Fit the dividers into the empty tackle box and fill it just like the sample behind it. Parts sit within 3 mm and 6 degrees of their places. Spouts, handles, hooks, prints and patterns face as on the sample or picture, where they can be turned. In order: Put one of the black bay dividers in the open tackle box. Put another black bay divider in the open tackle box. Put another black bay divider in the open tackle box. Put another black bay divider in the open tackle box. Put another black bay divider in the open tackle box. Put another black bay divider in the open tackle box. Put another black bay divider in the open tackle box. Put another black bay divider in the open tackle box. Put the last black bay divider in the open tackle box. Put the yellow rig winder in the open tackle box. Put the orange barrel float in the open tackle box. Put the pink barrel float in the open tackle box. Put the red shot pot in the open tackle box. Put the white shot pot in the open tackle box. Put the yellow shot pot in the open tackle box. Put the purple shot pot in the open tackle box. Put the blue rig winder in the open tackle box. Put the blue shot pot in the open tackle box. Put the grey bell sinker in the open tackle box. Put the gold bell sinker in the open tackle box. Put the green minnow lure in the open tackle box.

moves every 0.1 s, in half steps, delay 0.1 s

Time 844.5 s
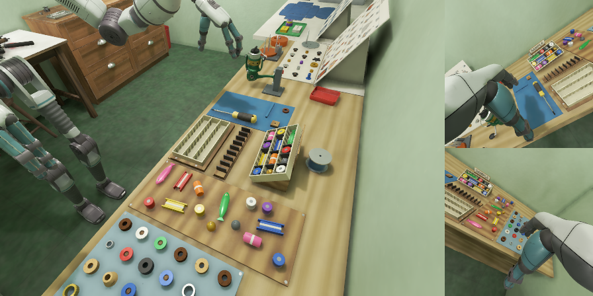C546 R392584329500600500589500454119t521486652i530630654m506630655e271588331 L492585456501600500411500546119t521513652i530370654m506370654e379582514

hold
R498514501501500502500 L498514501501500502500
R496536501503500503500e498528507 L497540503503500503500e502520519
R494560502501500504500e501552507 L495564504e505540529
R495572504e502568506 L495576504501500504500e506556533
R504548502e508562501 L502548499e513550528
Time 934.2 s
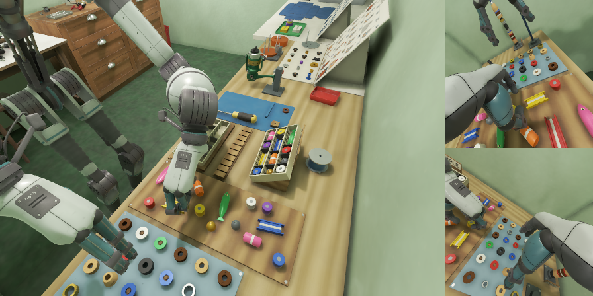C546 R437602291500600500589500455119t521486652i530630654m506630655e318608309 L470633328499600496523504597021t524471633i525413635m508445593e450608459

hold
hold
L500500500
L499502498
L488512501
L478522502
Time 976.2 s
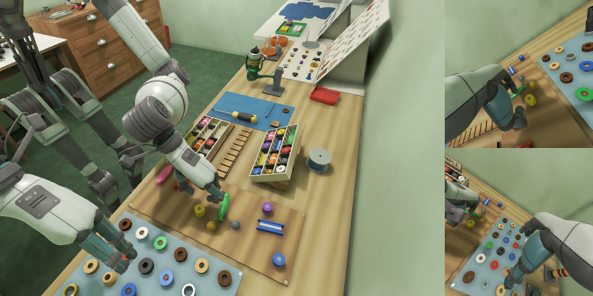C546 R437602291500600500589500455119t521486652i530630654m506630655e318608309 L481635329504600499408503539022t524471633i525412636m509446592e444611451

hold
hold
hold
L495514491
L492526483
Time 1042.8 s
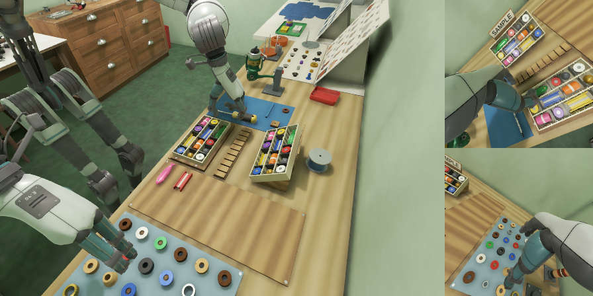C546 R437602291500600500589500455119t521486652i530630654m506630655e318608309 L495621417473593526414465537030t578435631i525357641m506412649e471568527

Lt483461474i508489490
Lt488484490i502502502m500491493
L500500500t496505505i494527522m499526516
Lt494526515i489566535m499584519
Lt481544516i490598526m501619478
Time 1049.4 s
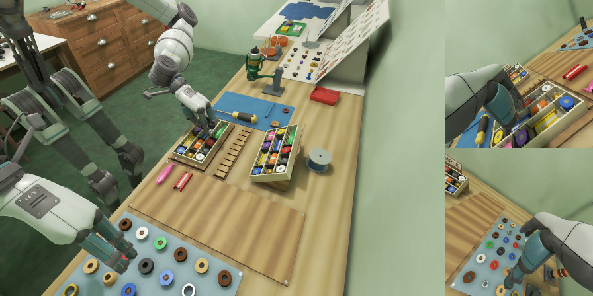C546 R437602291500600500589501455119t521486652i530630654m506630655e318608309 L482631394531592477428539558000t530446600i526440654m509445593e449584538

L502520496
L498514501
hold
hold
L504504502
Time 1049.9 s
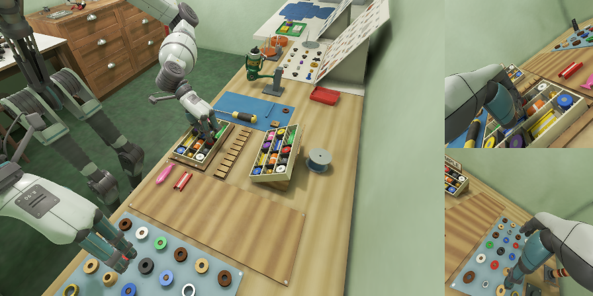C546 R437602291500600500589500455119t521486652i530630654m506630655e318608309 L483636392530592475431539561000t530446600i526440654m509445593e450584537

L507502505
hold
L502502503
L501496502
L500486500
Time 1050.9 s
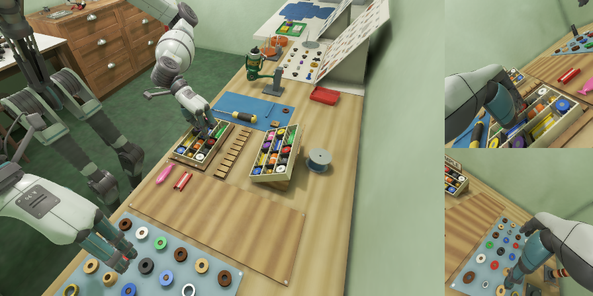C546 R437602291500600500589500455119t521486652i530630654m506630655e318608309 L478631391532591473432542560000t530446600i526440654m509445593e449584538

L475528497e485516497
L494526499
L498524501500500500500
hold
L500504500
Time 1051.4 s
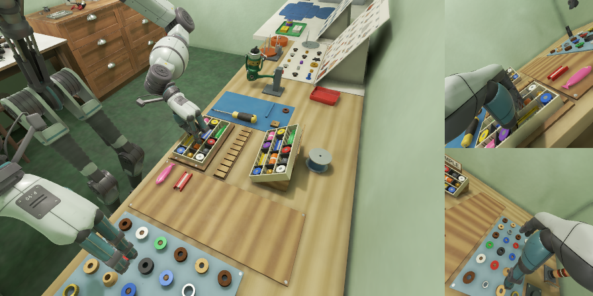C546 R437602291500600500589500455119t521486652i530630654m506630655e318608309 L474636391533590472433544560000t530446600i526440654m509445593e444589537

hold
hold
L498502497
L495502494
hold
L499500498
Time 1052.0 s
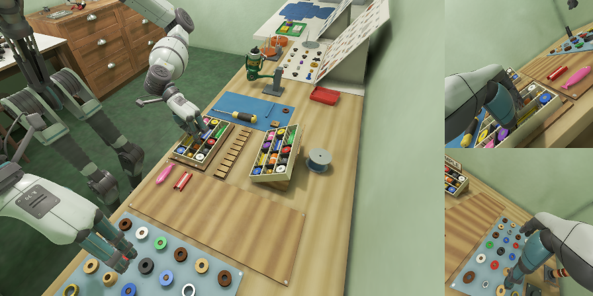C546 R437602291500600500589500455119t521486652i530630654m506630655e318608309 L473636390533590472433544560000t530446600i526440654m509445593e444590537

L500494500
L501486502500502500500
L505476503500510500500
L514472512501520502500
L538480529501538502500
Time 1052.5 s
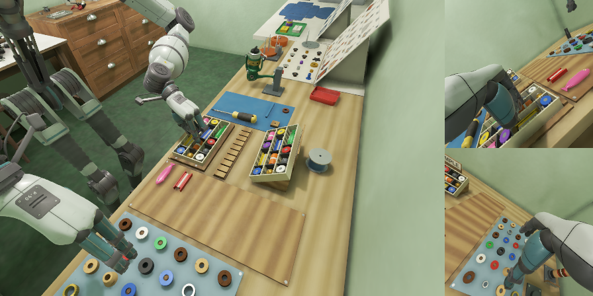C546 R437602291500600500589500455119t521486652i530630654m506630655e318608309 L473633390533590471434544561000t530446600i526440654m509445593e445588538

L557490544501554502500e556362571
L557494547501550502500
L544496537501536504500
L531500527501528504500
L531500524501526502500
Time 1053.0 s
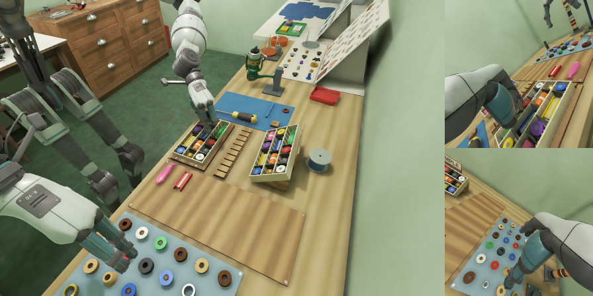C546 R437602291500600500589500455119t521486652i530630654m506630655e318608309 L483630399520591463460542582000t530446600i526440654m509445593e456562551

L531502524501526502500
L526502520501524502500
L520502515501520502500
L513504510501518502500
L511504507501516502500
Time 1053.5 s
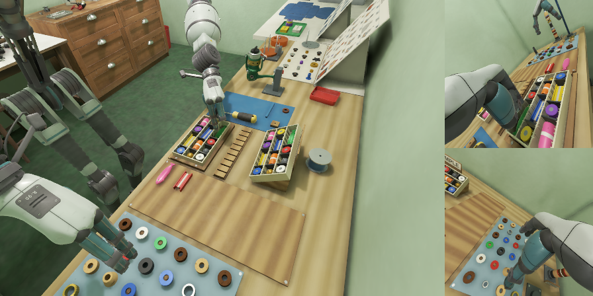C546 R437602291500600500589500455119t521486652i530630654m506630655e318608309 L490631404511591461478541589000t530446600i526440654m509445593e463547551

L511504507501516502500
L512504509501514502500
L511504507501514502500
L511506507501516502500
L509514505501512502500
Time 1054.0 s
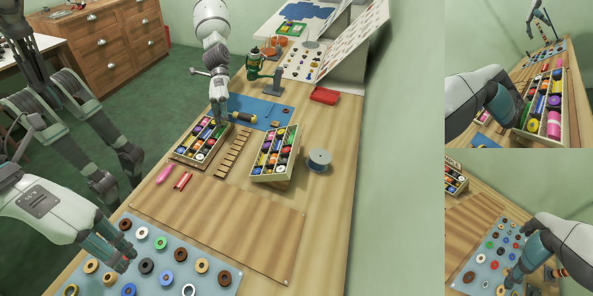C546 R437602291500600500589500455119t521486652i530630654m506630655e318608309 L492632406505591460489541591000t530446600i526440654m509445593e471535547

L508530507
L501536504
L500526500
L500514500
hold
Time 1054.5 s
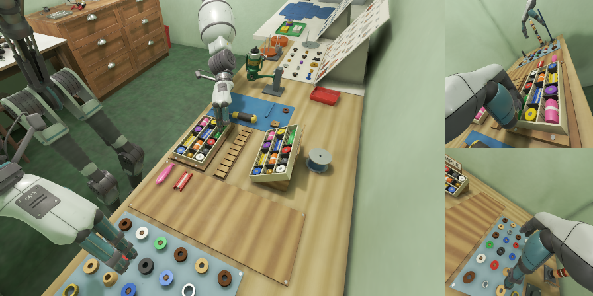C546 R437602291500600500589500455119t521486652i530630654m506630655e318609309 L494638407502592460494540591000t530446600i526440654m509445593e475534543

hold
hold
L496502495
L494502492
L494502492
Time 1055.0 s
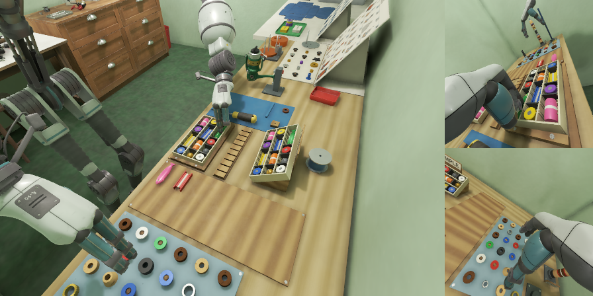C546 R437602291500600500589500455119t521486652i530630654m506630655e318609309 L493638407503592460494540591000t530446600i526440654m509445593e475535543

hold
L502500503
L503500508
hold
L501500502
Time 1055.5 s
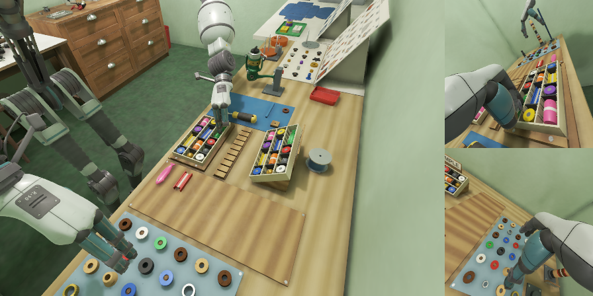C546 R437602291500600500589500455119t521486652i530630654m506630655e318609309 L493638407503592460494540591000t530446600i526440654m509445593e475535543

L501492502
L501482502
L501466502503496500500
L500456500508488504500
L500460500523468510500
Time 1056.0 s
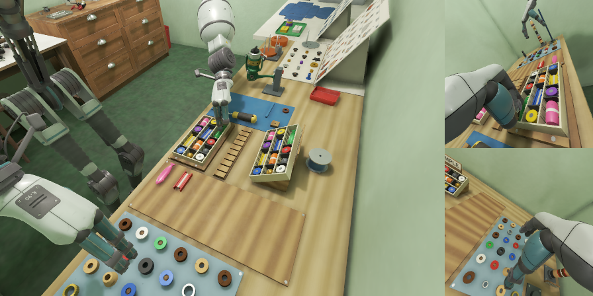C546 R437602291500600500589500455119t521486652i530630654m506630655e318609309 L493635407503592461493540592000t530446600i526440654m509445593e475532544

L501472502536450517500
L501478504543442519500
L505478506543440519500
L505478509543440519500
L506476511545440518500e546482436
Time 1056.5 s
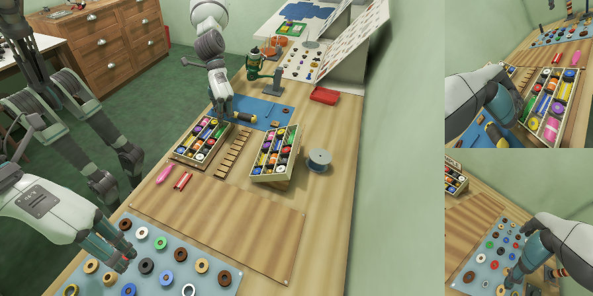C546 R437602291500600500589500455119t521486652i530630654m506630655e318608309 L494627410500599490452509587000t530446600i526440654m509445593e477527542

L507476512546440520500e551478422
L508478514545440518500e550480418
L509482511540448515500e543484423
L506490508533462512500
L504492502519478508500
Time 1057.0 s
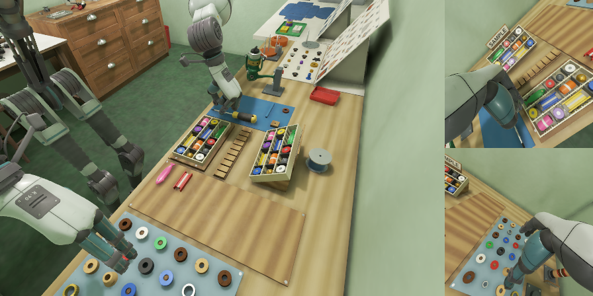C546 R437603291500600500589501455119t521486652i530630654m506630655e318609309 L495622415480596521417472548000t530446600i526440654m509445593e488522525

hold
hold
hold
L484508505490502485500
L467516510478504469500
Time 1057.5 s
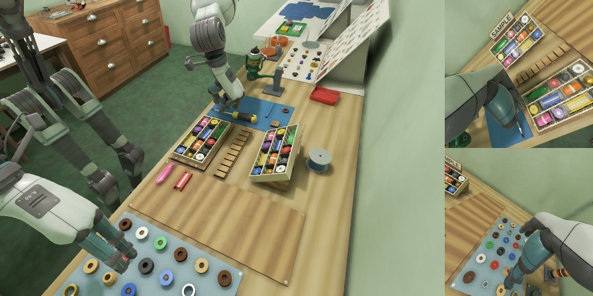C546 R437602291500600500589500455119t521486652i530630654m506630655e318609309 L495621415474593526414465537000t530446600i526440654m509445593e490522520

L451522518472506461500
L443522522469508458500
L440526521468508456500e459550555
L445528518467506458500e460554547
L450530517468506459500e460560539
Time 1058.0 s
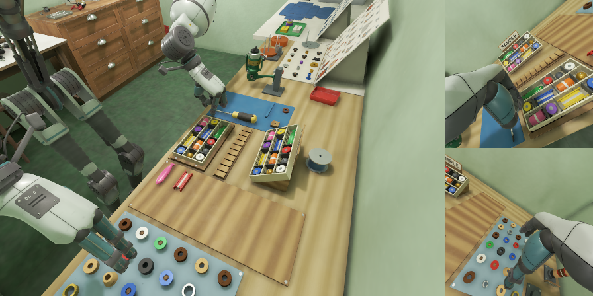C546 R437602291500600500589500455119t521486652i530630654m506630655e318609309 L484626419511599502411509546000t530446600i526440654m509445593e480534535

L454532516471508459500e461564528
L464532513474506464500e470556516
L478534507479504473500
L490532503489502486500
L496524501496502495500
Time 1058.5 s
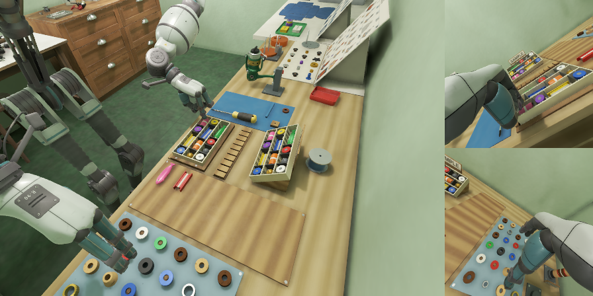C546 R437602291500600500589500455119t521486652i530630654m506630655e318608309 L476634421538590480421543544000t530446600i526440654m509445593e474547539

L500512500
hold
hold
hold
L504502502500524500500
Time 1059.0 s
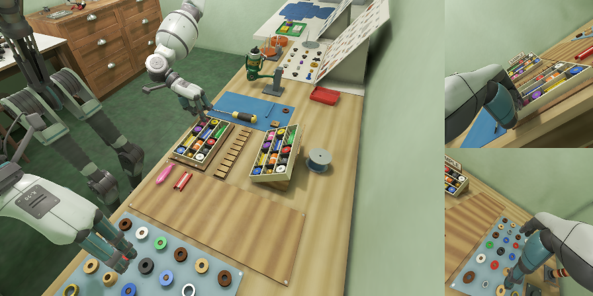C546 R437602291500600500589500455119t521486652i530630654m506630655e318608309 L476636421539590479422544544000t530446600i526440654m509445593e473547539

L507502502500548500500e477440559
L509500508500558500500
L506500508500554500500
L504502505498536501500
L501500502
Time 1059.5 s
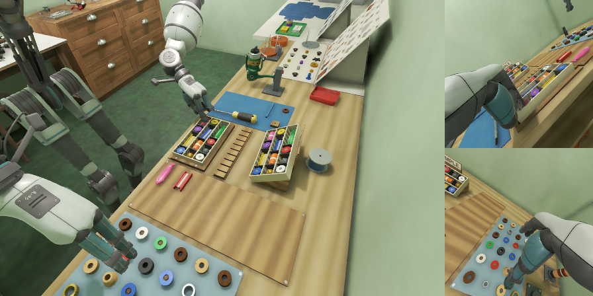C546 R437602291500600500589500455119t521486652i530630654m506630655e318608309 L477636421529590466444544570000t530446600i526440654m509445593e467535552

L502492499
L502484499501500502500
L506474498507496505500
L509468495511490511500e514474492
L518468491519484518500e529468475
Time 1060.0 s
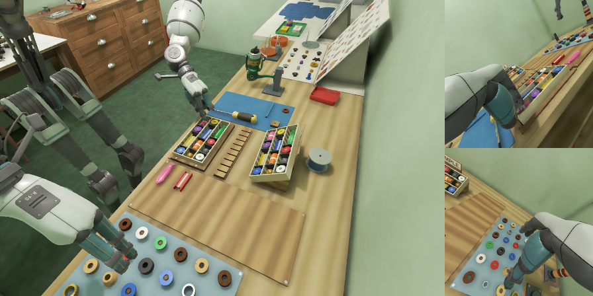C546 R437602291500600500589500455119t521486652i530630654m506630655e318608309 L477633421526591467445542572000t530446600i526440654m509445593e466533553

L524476486526480523500e542466459
L529480485530476525500e552464446
L535480483532474528500
L542480482536474530500
L548476480538472532500
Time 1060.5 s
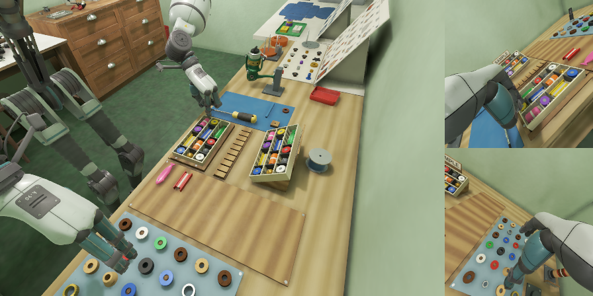C546 R437603291500600500589501455119t521486652i530630654m506630655e318608309 L483627419511599490426515566000t530446600i526440654m509445593e477524543

L548478480540470535500
L547478479540468535500e554466404
L539482482536472530500e543480418
L527488486526480523500e529486434
L515492493514490512500
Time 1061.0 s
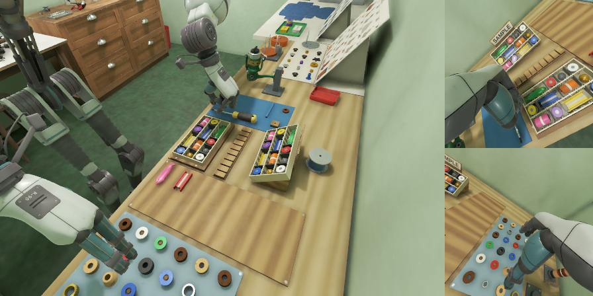C546 R437603291500600500589501455119t521486652i530630654m506630655e318609309 L493622416480596521414473543000t530446600i526440654m509445593e490515521

hold
hold
hold
L489510506492502486500
L478522514481502472500
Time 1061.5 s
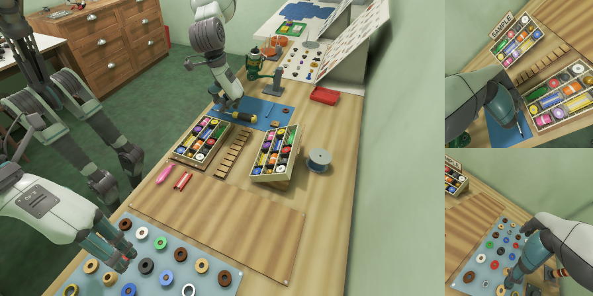C546 R437602291500600500589500455119t521486652i530630654m506630655e318608309 L495621415474593526414466537000t530446600i526440654m509445593e492513516

L469530522473502463500
L466528522468504456500
L466530519469504453500e468560553
L471528515467504455500e468562543
L476526511467504455500e467566536
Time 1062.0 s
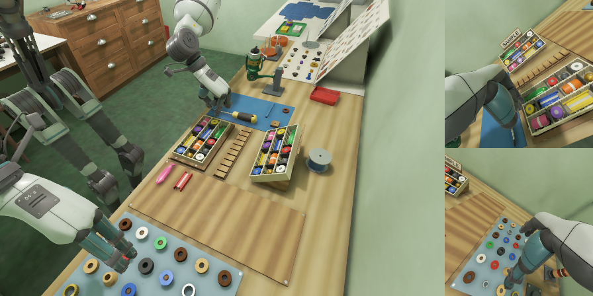C546 R437602291500600500589500455119t521486652i530630654m506630655e318608309 L489627419506600505410503543000t530446600i526440654m509445593e485525529

L480526510471504459500e471562525
L486528508478502469500
L491530505486502483500
L496526501
L500516500
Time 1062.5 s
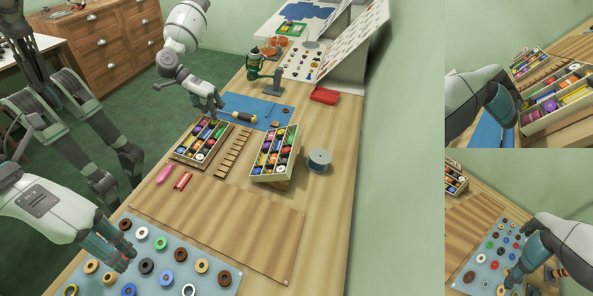C546 R437602291500600500589500455119t521486652i530630654m506630655e317608309 L486634420535592484417538541000t530446600i526440654m509445593e480538534

hold
hold
hold
L500502497
L499502496
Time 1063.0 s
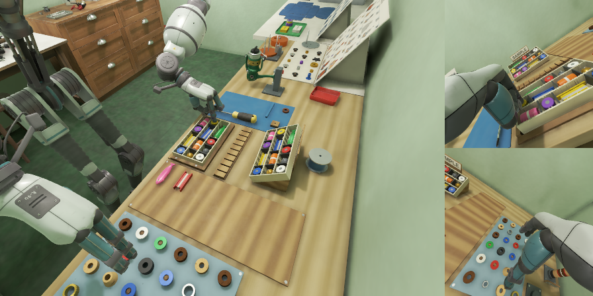C546 R437602291500600500589500455119t521486652i530630654m506630655e318608309 L486636420535592483417539541000t530446600i526440654m509445593e480539534

hold
hold
L500494500
L499486498
L494476499499504498500
